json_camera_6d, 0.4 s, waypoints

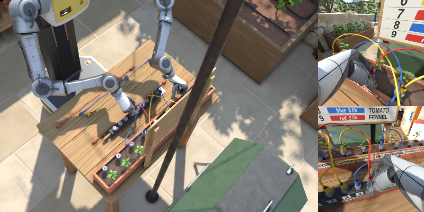R -127 12 1852, 45 25 85, 28 87 -41, 0, tips 18 40 122, 19 64 124, 7 49 67, -11 47 60. L 109 -33 1837, -9 90 43, -99 -4 -13, 0, tips 18 -40 121, 19 -64 124, 7 -49 67, -11 -47 60. Base. Camera 1708, 11 -46 -88
{"right": {"position": [-0.127, 0.012, 1.852], "rotation": [0.845, -0.427, -0.322, 0.283, 0.868, -0.409], "gripper": 0.000, "thumb": [0.018, 0.040, 0.122], "index": [0.019, 0.064, 0.124], "middle": [0.007, 0.049, 0.067], "ring": [-0.011, 0.047, 0.060]}, "left": {"position": [0.109, -0.033, 1.837], "rotation": [0.103, 0.436, -0.894, -0.990, -0.040, -0.133], "gripper": 0.000, "thumb": [0.018, -0.040, 0.121], "index": [0.019, -0.064, 0.124], "middle": [0.007, -0.049, 0.067], "ring": [-0.011, -0.047, 0.060]}, "base": [0.000, 0.000, 0.000]}

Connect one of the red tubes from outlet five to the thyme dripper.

{"right": {"position": [-0.128, 0.013, 1.855], "rotation": [0.846, -0.425, -0.321, 0.283, 0.869, -0.406], "gripper": 0.004, "thumb": [0.018, 0.037, 0.122], "index": [0.018, 0.066, 0.124], "middle": [0.007, 0.049, 0.068], "ring": [-0.011, 0.046, 0.060]}, "left": {"position": [0.108, -0.030, 1.839], "rotation": [0.103, 0.436, -0.894, -0.990, -0.040, -0.134], "gripper": 0.004, "thumb": [0.017, -0.037, 0.122], "index": [0.019, -0.068, 0.124], "middle": [0.007, -0.049, 0.067], "ring": [-0.011, -0.047, 0.060]}, "base": [0.000, 0.000, 0.000]}
